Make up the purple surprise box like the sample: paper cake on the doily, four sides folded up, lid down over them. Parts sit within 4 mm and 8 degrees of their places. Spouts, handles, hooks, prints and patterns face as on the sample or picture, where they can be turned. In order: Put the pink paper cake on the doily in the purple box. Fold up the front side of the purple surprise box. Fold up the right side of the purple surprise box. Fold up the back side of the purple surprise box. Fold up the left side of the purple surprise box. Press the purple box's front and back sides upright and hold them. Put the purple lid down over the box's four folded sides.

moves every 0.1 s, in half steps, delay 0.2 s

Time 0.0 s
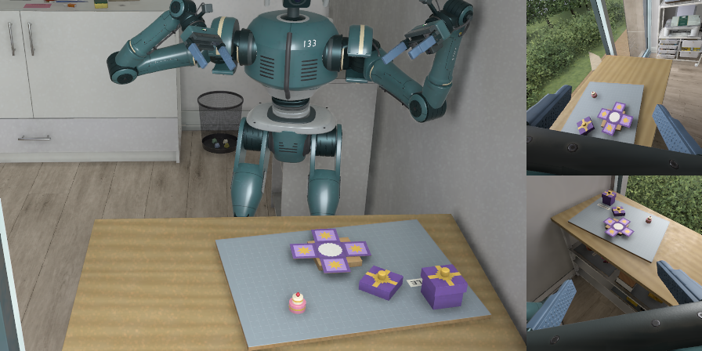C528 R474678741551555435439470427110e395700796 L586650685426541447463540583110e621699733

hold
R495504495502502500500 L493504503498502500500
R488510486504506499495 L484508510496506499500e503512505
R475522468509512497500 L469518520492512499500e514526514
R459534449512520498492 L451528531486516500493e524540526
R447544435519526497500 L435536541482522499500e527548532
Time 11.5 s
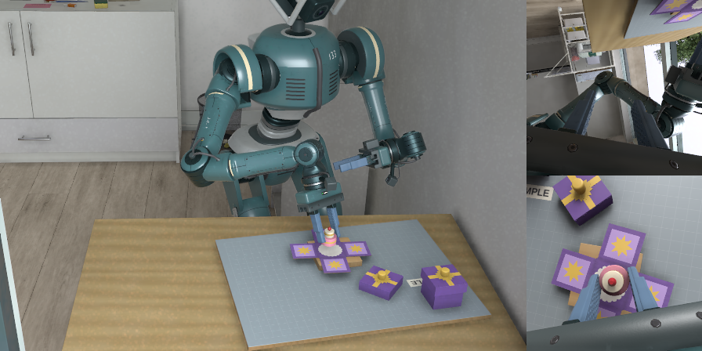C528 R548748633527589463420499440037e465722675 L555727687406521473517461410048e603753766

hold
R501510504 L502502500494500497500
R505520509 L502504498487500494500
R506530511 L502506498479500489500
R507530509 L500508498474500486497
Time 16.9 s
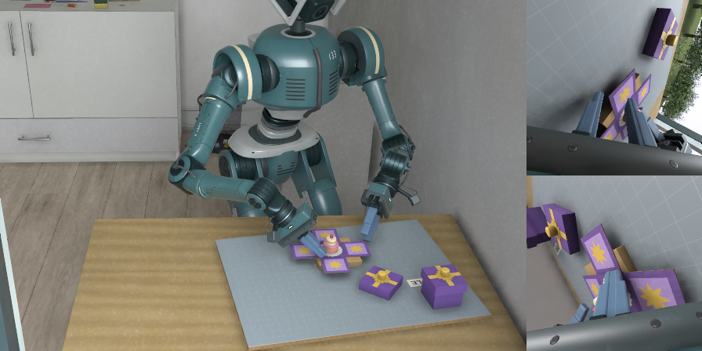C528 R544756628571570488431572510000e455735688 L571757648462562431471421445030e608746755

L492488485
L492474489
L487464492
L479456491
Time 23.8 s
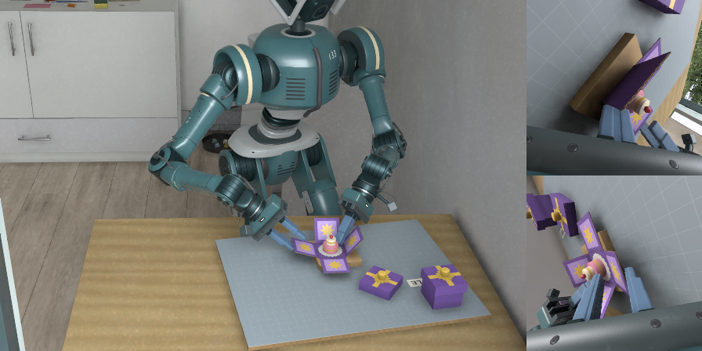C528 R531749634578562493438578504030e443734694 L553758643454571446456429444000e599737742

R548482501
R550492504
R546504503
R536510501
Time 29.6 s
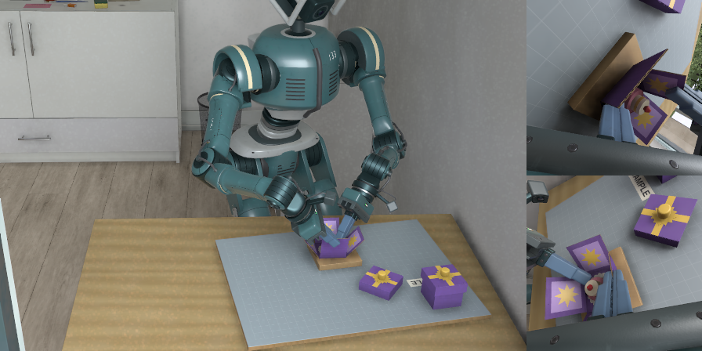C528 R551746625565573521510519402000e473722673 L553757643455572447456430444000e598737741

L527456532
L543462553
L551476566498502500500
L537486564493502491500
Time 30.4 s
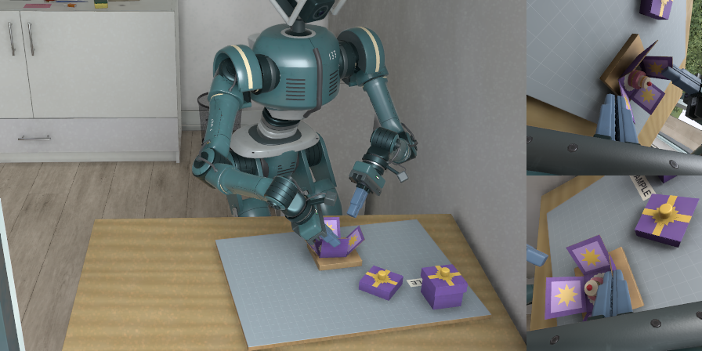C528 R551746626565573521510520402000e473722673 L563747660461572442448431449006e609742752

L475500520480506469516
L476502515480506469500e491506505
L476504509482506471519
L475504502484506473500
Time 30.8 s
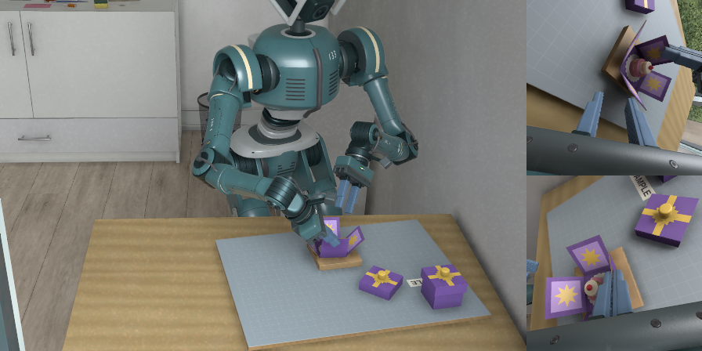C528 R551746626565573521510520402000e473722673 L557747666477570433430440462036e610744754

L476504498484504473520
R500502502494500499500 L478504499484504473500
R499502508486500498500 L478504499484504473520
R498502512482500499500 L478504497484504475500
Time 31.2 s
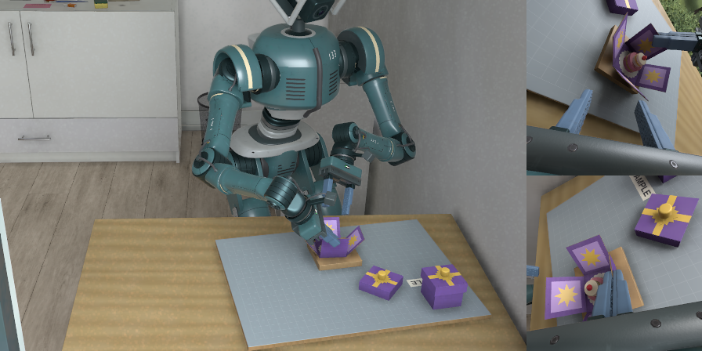C528 R551746626565573521510519402000e473722673 L553747666487566426419450470063e608744754

R498504514480500499500 L479506495484506475518
R498504514478500499500e473520518 L483508489484506471500
R498504514478500499500 L486510484482506469512
R498506514480500499500 L489512478480506469500
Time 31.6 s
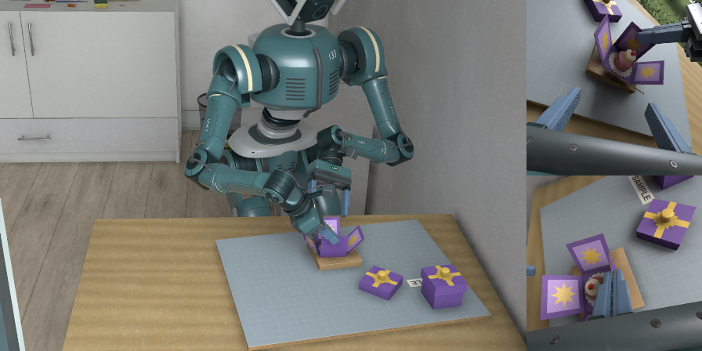C528 R551745628566574509510503401000e466726677 L548748665497557418409465479091e606743751

R498506514480500501500 L494514473480506469507
R498506516480500501500 L497514469480504469500
R498506516480500499500 L499514469482504471503
R498506512482498499500 L500512474485504476500
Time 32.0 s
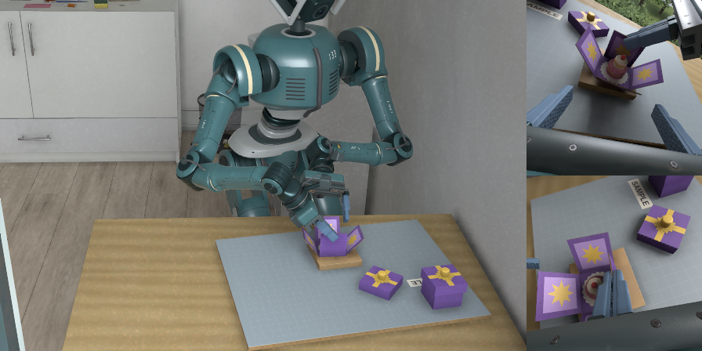C528 R551745631567574497509487401000e460728680 L546751659506544411402485486106e605742749

R499504510484498502500 L501510480489504482500
L500506490493502491500
R499504504498500502500 L501502496
hold
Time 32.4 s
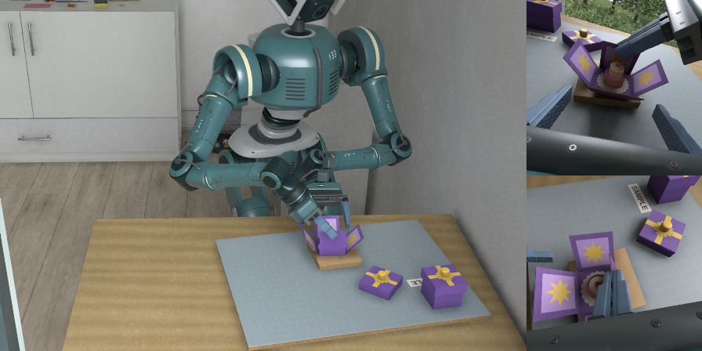C528 R550745633568572489510476403000e456730682 L546753655509536407401498489109e604741747

L502500500500500500500
L502500498
L503506490496502499500
L507512481494502499500
L508514473492500499500
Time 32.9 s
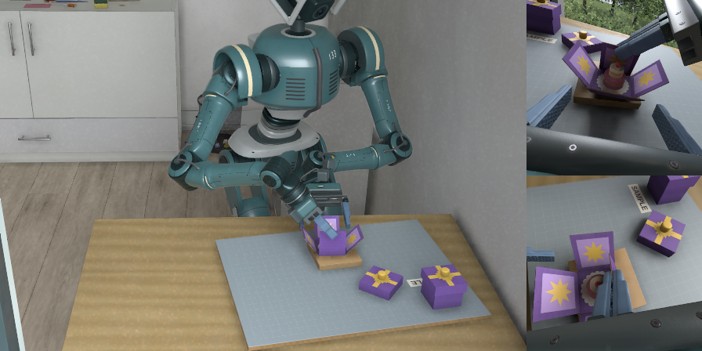C528 R550745633568572488509476403000e456730683 L546753655509535407401498489109e604741747

L507508469492500501500
L505504466494500501500
L505502466496500499500
L503500468496500499500
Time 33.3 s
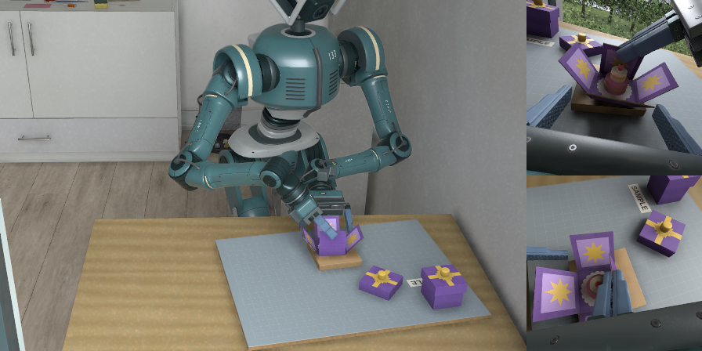C528 R550745633568572489509476403000e456730683 L548756649509530405401497490109e603740746

L503500470496500499500
L504500470496500499500
L503500468
L503496470498500500500
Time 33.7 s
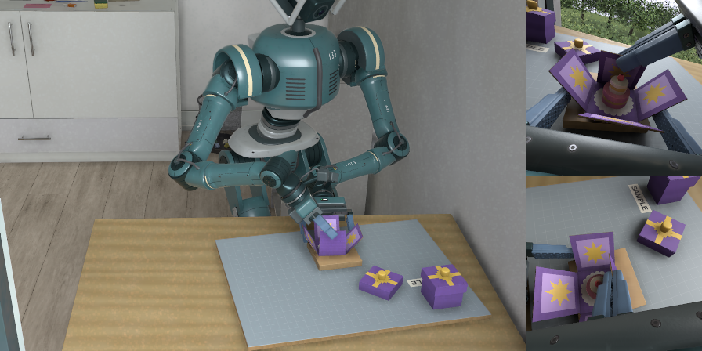C528 R550745633568572489509476403000e456730683 L548756643509527404401497490109e601739744

L502494474498500500493
L501494478
L503496478500500500490
L504500476500500500486
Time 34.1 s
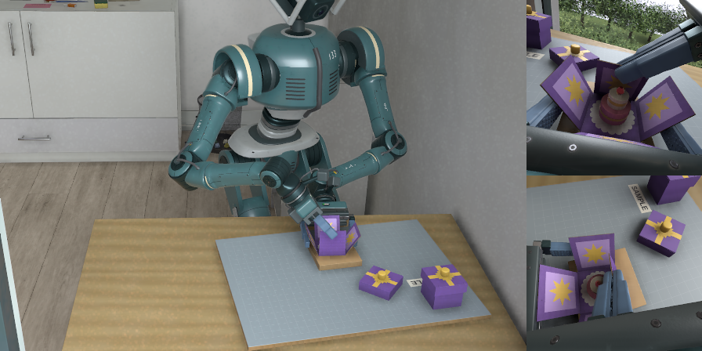C528 R550745633568572489509476403000e456730683 L549755636509525404400498490103e598736741

R500504500502500500500 L503504478500500500483
R500504498508500501500 L501504480
R501502494516500502500 L503504482502500500495
R501502492520500503500 L503504482
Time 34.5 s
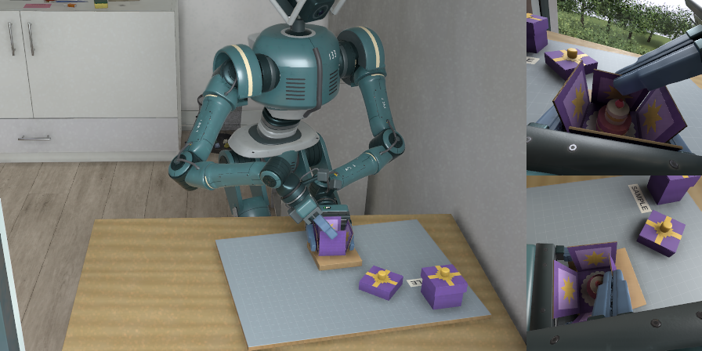C528 R550746633568572489509476403000e456730683 L549755632509525404401498490081e596735739

R501502494520500503500 L500504484
hold
R502502500506500503500
L502502500
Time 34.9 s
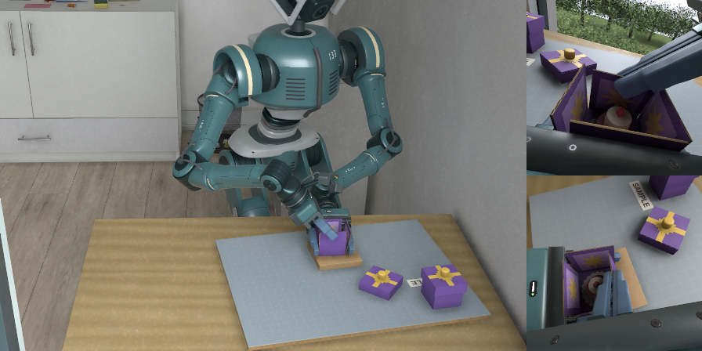C528 R551745632568574498509489401000e460728680 L549756628509526404401498490076e594733737

L502502500500500500490
L500502498500500500490
L500502498500500500492
hold
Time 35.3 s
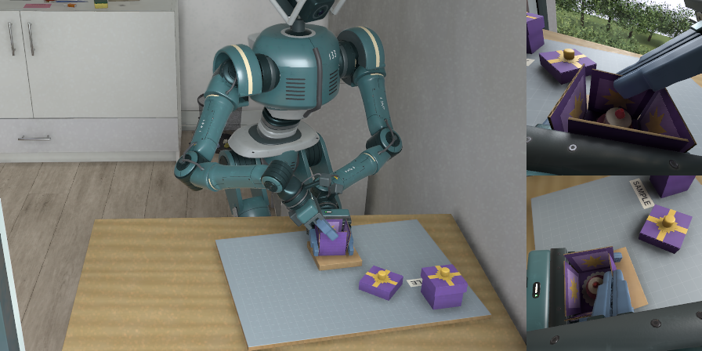C528 R551745632567574499509490401000e460728680 L550756628509526404401498490072e594733737

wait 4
R498502500500498502514
hold
hold
hold
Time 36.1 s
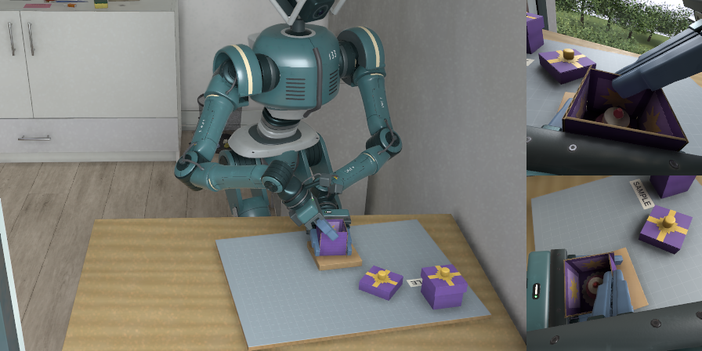C528 R551746632567574499510490401005e460728680 L550756628509526404401498490068e594733737

hold
hold
R500494500
R500484500
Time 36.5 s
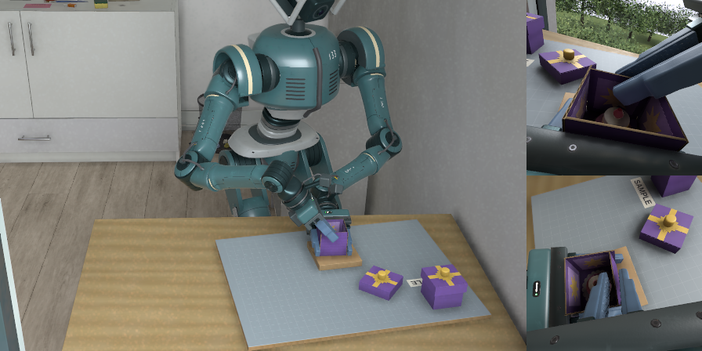C528 R551746632567575499510490401014e461728680 L550756628509526404400498490068e594733737

R502468498500502500500
R505454497502504500500
R512456490504512503504
R519476479505522507500
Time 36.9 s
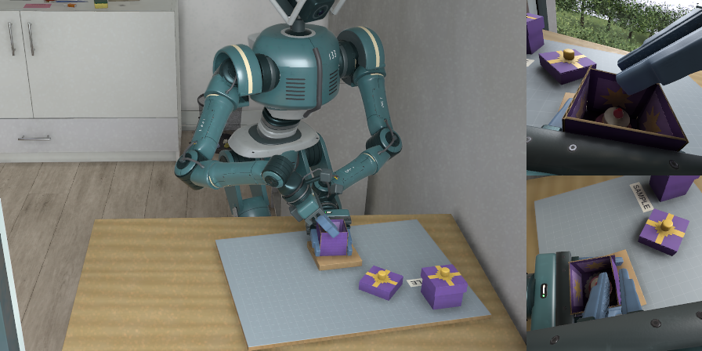C528 R551739632567575498509490401014e461726678 L550756628509526404400498490068e594733737

R527494472506530511504
R529500470508534511500
R529500470508534511503
R529502470508534511500
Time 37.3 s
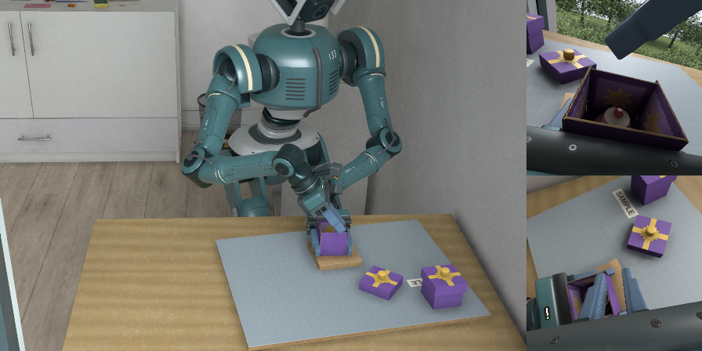C528 R555736627562578491493494400022e466723675 L550756628509526404400498490068e594733737

R529504470506534511504
R529506470506534511500
R529506468506534511506
R531510466508534511500e564486493
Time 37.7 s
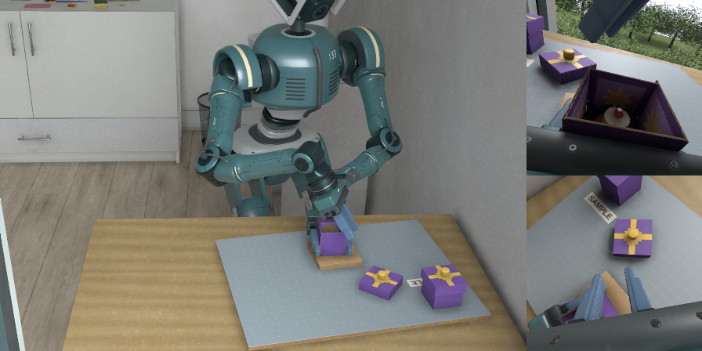C528 R562737620550584481466499406029e478719671 L550756628509526404400498490068e594733737

R534514465508532511500
R538518465506532511500
R538520461506534511505
R540524462506534511500
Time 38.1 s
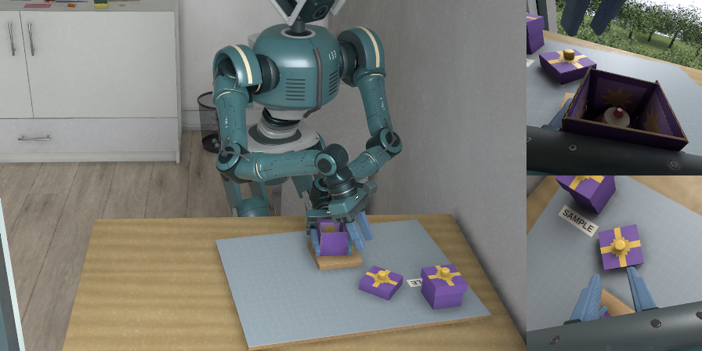C528 R569740613538589475444501417035e492715670 L550756628509526404400498490068e594734737

R535522467507528509500
R528516476503520507500
R515510484501512504500
hold
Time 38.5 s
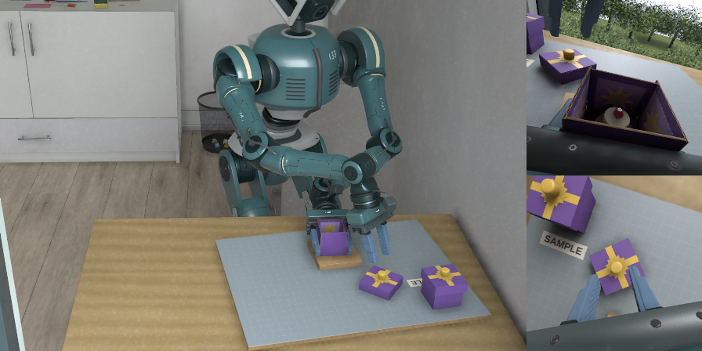C528 R576744606528592473429501429040e505709671 L550756628509526404400498490068e594734737

R500502498500502500500
hold
hold
R500512498500500500496
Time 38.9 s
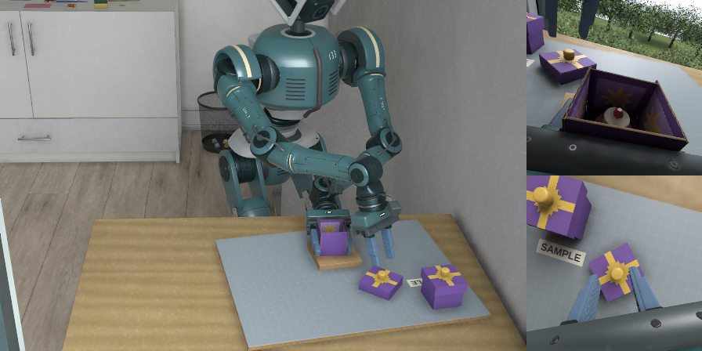C528 R577744605525593473426500432040e510705672 L550756628509526404401498490068e594734737

R501524496500500500492
R501536496
R501540496
R500538498
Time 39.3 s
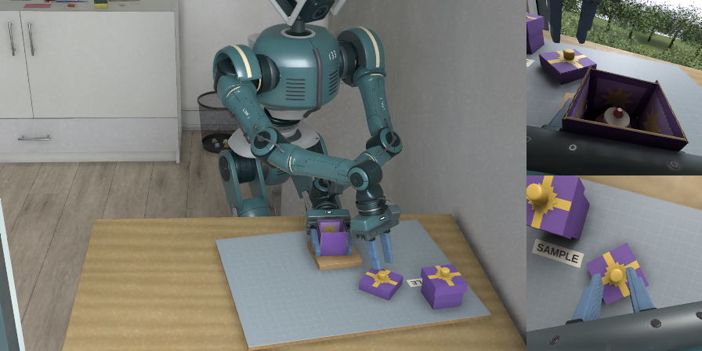C528 R577747604525593472426500432032e510706672 L550756628509526404400498490068e594734737

R500526500
R500514500
hold
hold
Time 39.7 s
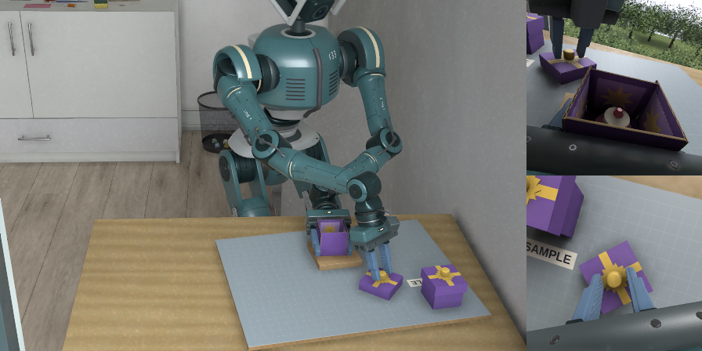C528 R577754604526593473426500432032e511708673 L550756628509526404400498490068e594734737

R500500500500500500484
hold
hold
hold
hold
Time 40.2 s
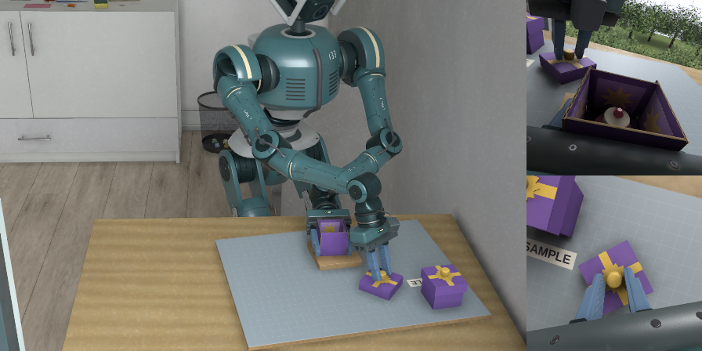C528 R577754604525593472426500432019e511708673 L550756628509526404400498490068e594734737

hold
R500488500
R500472500500498500500
R497446506500486500500
R492428513500474500500
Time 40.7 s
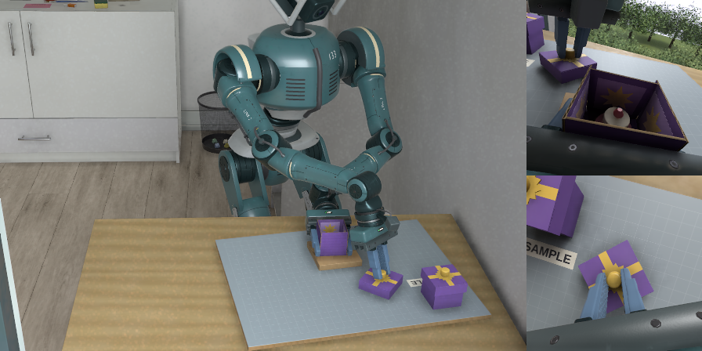C528 R577753604526593472427500432019e511708673 L550756628509526404400498490068e594734737

R487416518502468498500
R482420524502464498500
R475432533502462498500
R463448543502462500500e453512491
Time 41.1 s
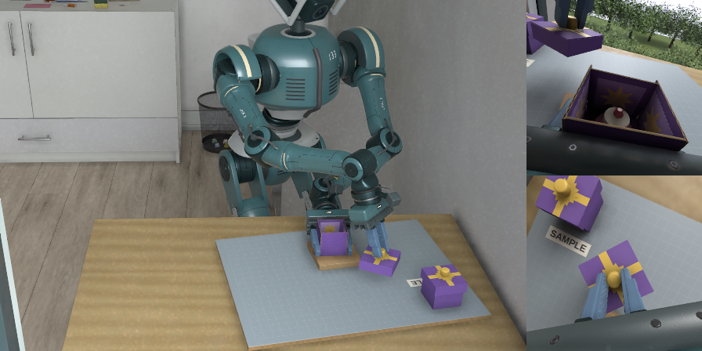C528 R574736608531593479443500418018e505704669 L550756628509526404400498490068e594734737

R447470559502462500500
R435486569502464498500
R428500574502466500500
R432504577502468500500
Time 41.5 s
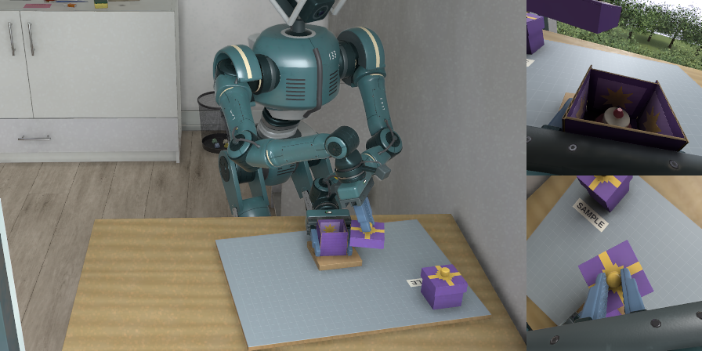C528 R566728617535593487465501406018e496707668 L550756628509526404400498490068e594734737

R445512571504478501500
R457516558502490500500
R471516544e450510509
R481512530502500500500
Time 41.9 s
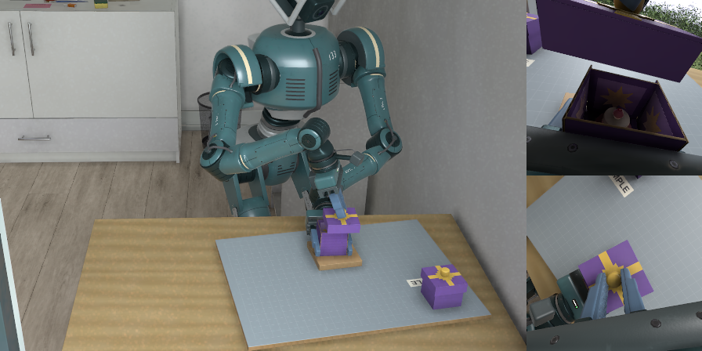C528 R552730634537593495483501401019e476716670 L550756628509526404400498490068e594734737

R492506515
hold
hold
hold
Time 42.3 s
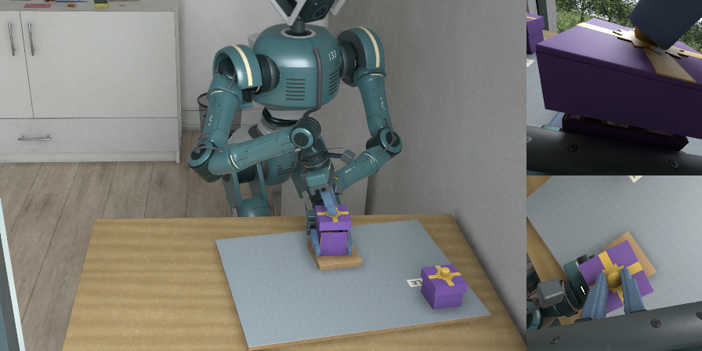C528 R550731638537593495483501401019e471716671 L550756628509526404400498490068e594734737

R500508500
R502516500
R502518500
R502516500
R500516500
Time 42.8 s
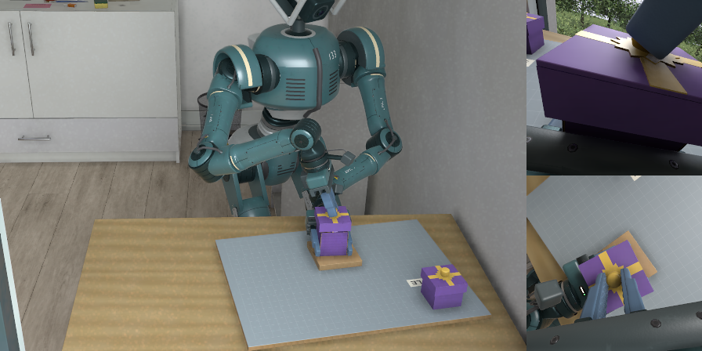C528 R550733638537593495483502401019e471717671 L550756628509526404400498490068e594734737

R500514500
R500508500
R500504500
hold
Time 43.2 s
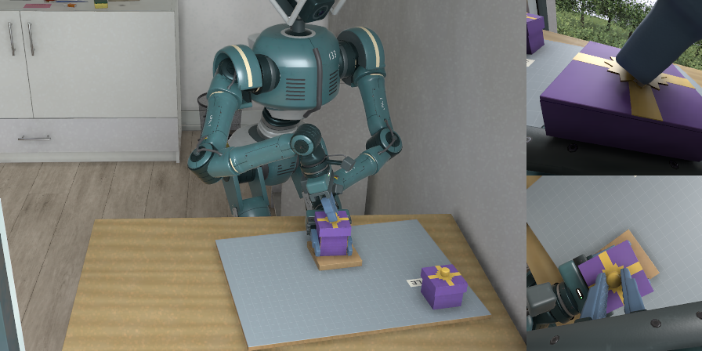C528 R550736638537593495483502401019e470718672 L550756628509526404400498490068e594734737

hold
L500500500500500502510
L500500500500500502508
hold
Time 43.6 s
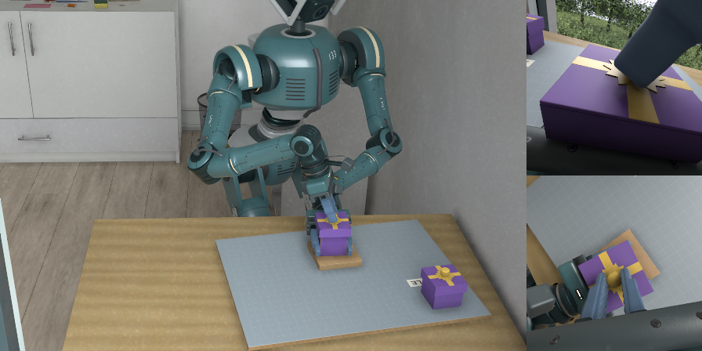C528 R550736638537593495483502401019e470719672 L550756628509525404401498490069e594734737

hold
L499500504500500500506
L499500510
L497500520502500500510
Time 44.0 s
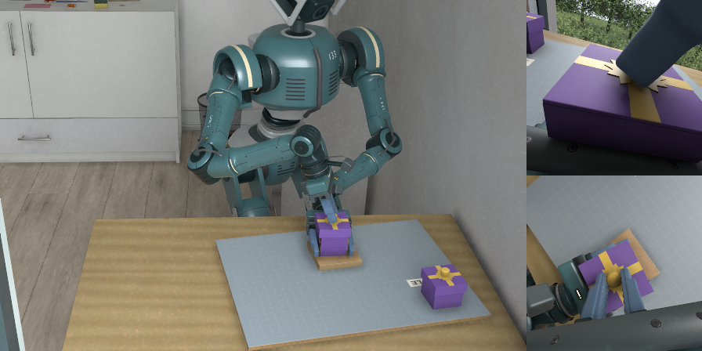C528 R550736638537593495483502401019e470719672 L550756628509525404401497490077e594734737

L496498528
R500502500 L497498536500500500510
R500506500 L496496542
R500510500498500500500 L496494538500500500505
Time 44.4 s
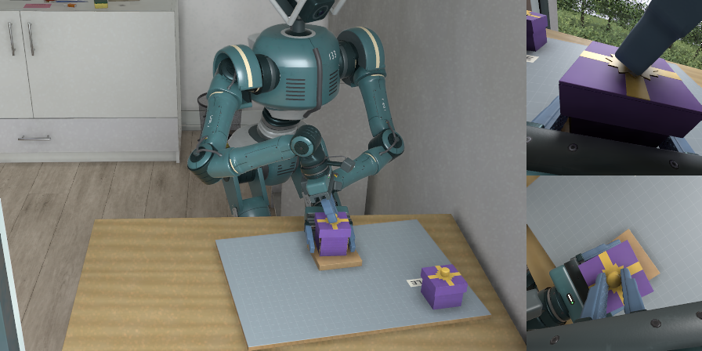C528 R550736638537593495483502401019e470719672 L549755634509526404401497490100e597736740

R500512500 L496494528
R500512500 L497498518
R500512502
R500512502498500500500
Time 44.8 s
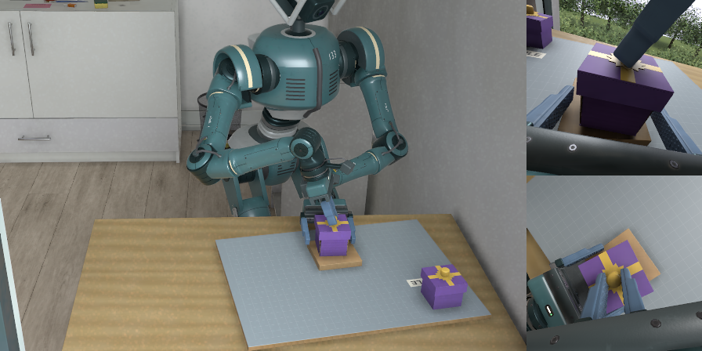C528 R550738638537593495483501401019e470719672 L548754640509526404401497490105e600738742

R500512500
R500510500
hold
hold
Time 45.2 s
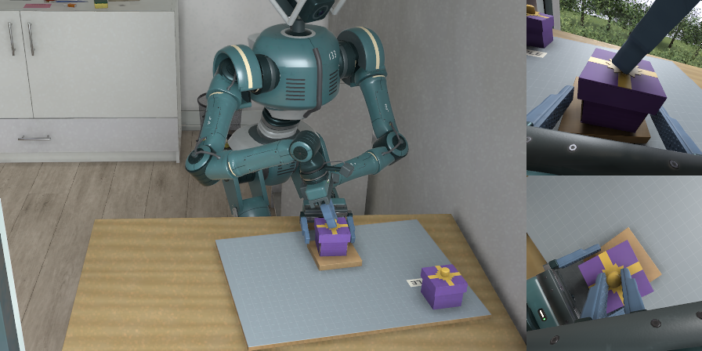C528 R550740638537593494483500401019e469720673 L548754641509526404401497490105e600738743

R500504500 L499500510
R500502500502500500517 L499498522
R500500500 L496494538
L495486550
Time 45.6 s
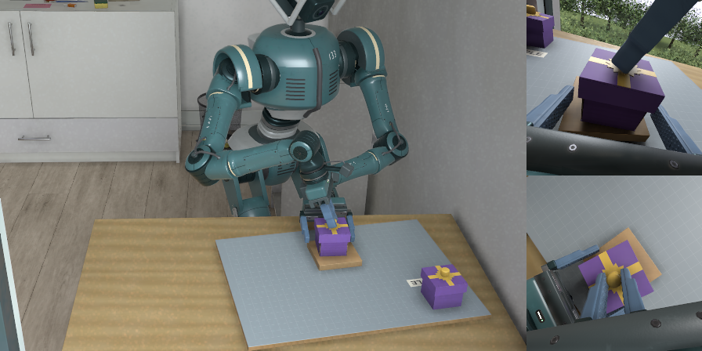C528 R550741638537593494483500401024e469720673 L548754643509526404401497490105e601739744

R500488500 L494476554
R500474500500500500508 L495470550
R498452502 L496474538
R496434501500500500512 L498482526
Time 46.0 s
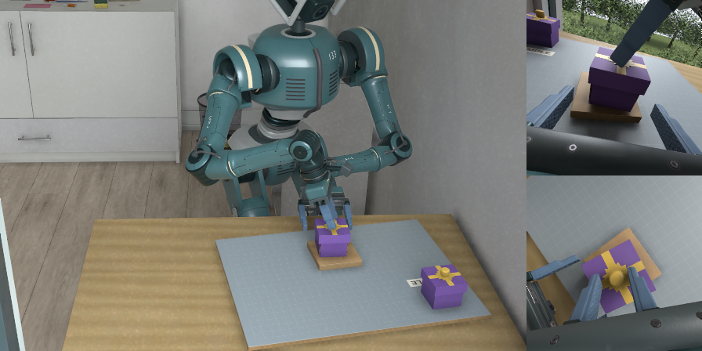C528 R550738638537593494483500401044e469719672 L547749653509526404401497490105e605741748

R494424501 L500490512
R492428501500500500507e501452482
R494446501e492454485
R494464499e491468491
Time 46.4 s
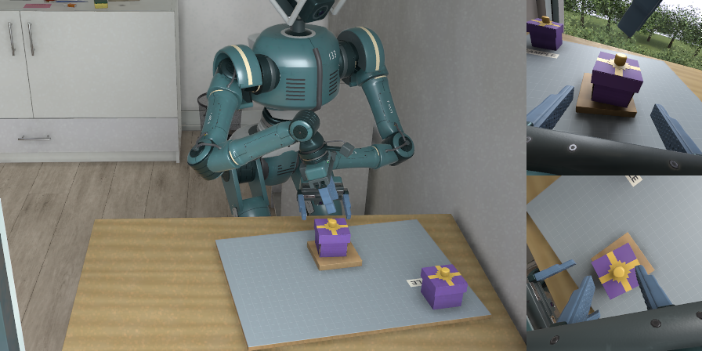C528 R549724639537593494484500401059e470712669 L547747657509526404401497490105e606741749

R498484500e497486495
hold
hold
hold
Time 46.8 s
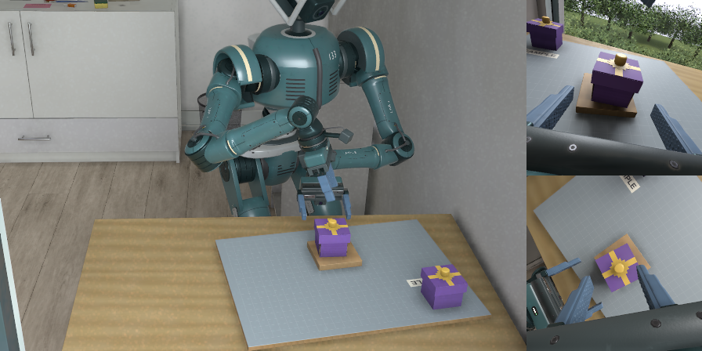C528 R548719639537593494483500401059e469708668 L547747657509526404401497490105e606742749

hold
hold
hold
hold
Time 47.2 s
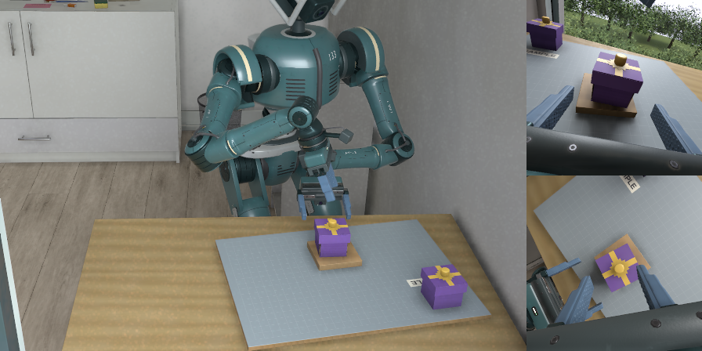C528 R548719639537593494483500401059e469708668 L547747657509526404401497490105e606742749

hold
hold
hold
hold
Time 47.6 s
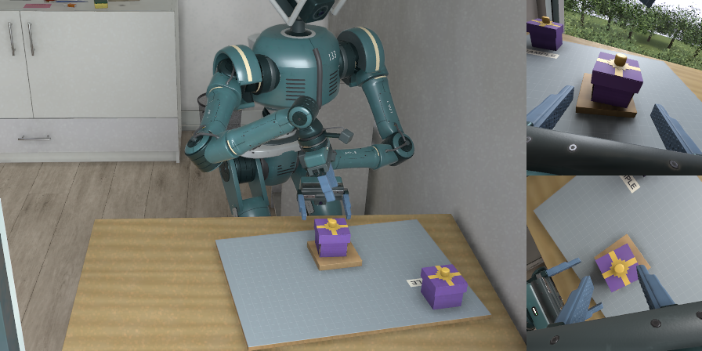C528 R548719639537593494483500401059e469708668 L547747657509526404401497490105e606742749

done
